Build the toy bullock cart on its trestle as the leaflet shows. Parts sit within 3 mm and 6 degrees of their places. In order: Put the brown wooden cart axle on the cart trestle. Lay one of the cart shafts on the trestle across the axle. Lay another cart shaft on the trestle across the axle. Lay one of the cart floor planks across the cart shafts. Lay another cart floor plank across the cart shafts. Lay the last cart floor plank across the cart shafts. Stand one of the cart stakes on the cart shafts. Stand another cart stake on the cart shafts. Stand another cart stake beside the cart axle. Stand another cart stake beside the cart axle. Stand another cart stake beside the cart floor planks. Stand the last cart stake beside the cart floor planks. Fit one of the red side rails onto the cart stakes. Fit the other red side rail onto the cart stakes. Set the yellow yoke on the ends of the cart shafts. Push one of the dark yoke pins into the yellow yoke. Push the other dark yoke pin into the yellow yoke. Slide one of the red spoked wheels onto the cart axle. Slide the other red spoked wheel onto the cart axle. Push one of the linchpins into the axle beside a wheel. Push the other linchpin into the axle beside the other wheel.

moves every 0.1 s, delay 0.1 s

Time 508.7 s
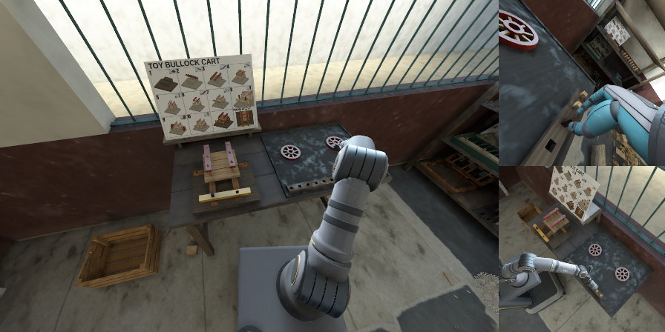C550 R620655373500600500597500523010t513524605i513555606m505536563e558570307

hold
hold
hold
Rt500504500i500496500
Rt500506500i501494500
hold
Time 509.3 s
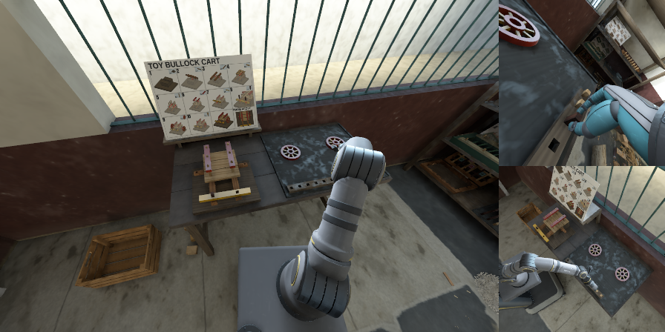C550 R620657373500600500597500523009t513524605i513555606m505536563e558571308

Rt500505500i501494500
Rt500502500
Rt500505498i500494498m500500499
Rt501511496i502489495m500500497
Rt501515494i502487494
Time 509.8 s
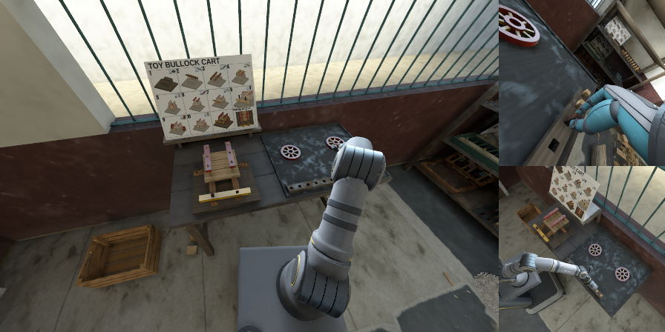C550 R620657373500600500597500523002t513528605i513549606m505536563e558571308

Rt501514495m500500497
Rt501514495i502487495m500500497
hold
Rm500500497
hold
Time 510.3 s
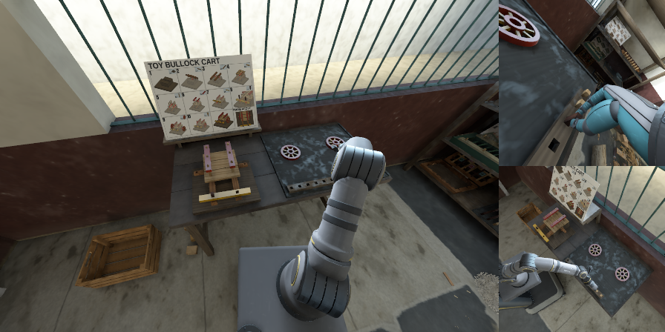C550 R620657373500600500597500523001t513530604i514549605m505537558e558571308

hold
Rm500500498
hold
R500499500
R500493500m500500498
R500486500
R500481500e503492491
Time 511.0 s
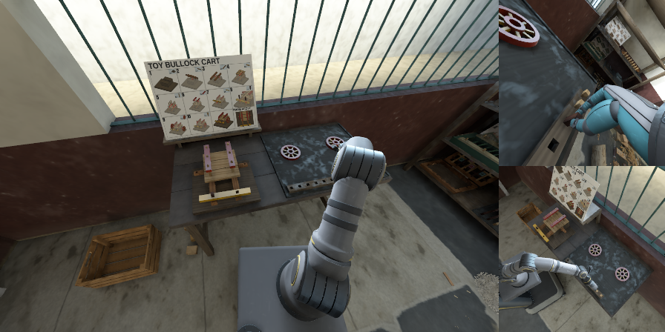C550 R620656373500600500597500523001t513530604i514549605m505537554e558570308

R500481500
R501487500m500501499
hold
R500499500500500501500
R500500500
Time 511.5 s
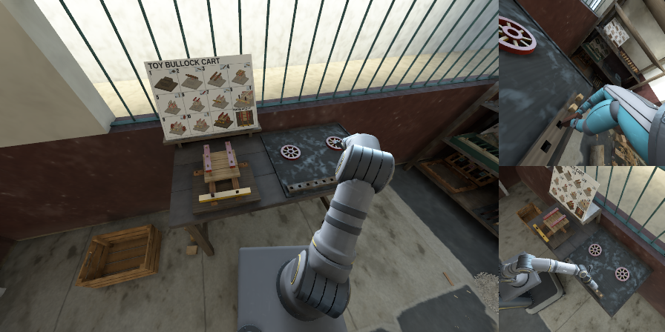C550 R620650373500600500597500523001t513530604i514549605m505538553e558568305

hold
R500497500
R497486499
R493473498
R480464495
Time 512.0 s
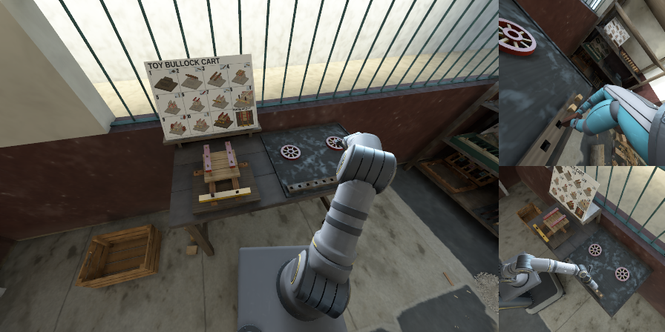C550 R619648373500600500597500523001t513530604i514549605m505538553e558567304

R466464491
R451474487
R443484484500501500500
R440491483
R439493483
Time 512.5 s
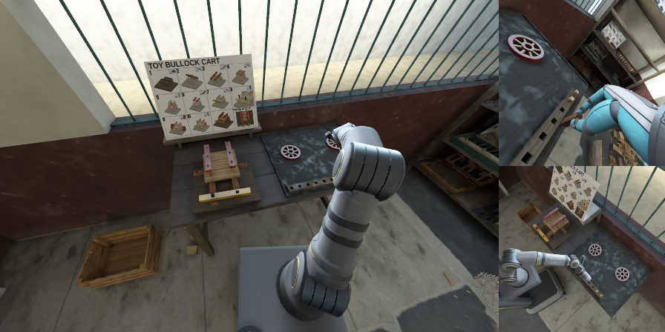C550 R601636368500600501597500522001t513530604i514549605m505538553e549557295

R438494483499501500500
R438495483499502500500
R438495483t503513495
R438495482499502500500
R438494483
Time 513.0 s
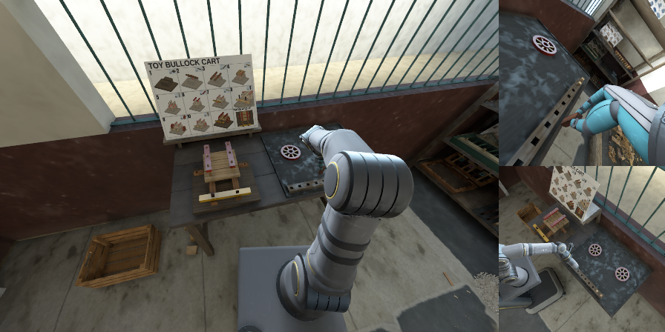C550 R574633360501600501598499521001t513530604i514549605m505538553e540550284

R438494483
R438494483499501500500
R438495483499502500500
R438494483
R438495483
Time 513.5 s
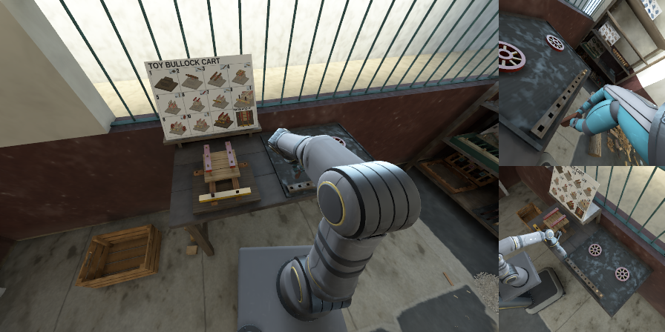C550 R546630353501600500598499519001t514530604i514549605m505538553e535548277

R439494483499501500500
R439495483
R439494484499501500500
R438495483500501500500
R438494483500501500500
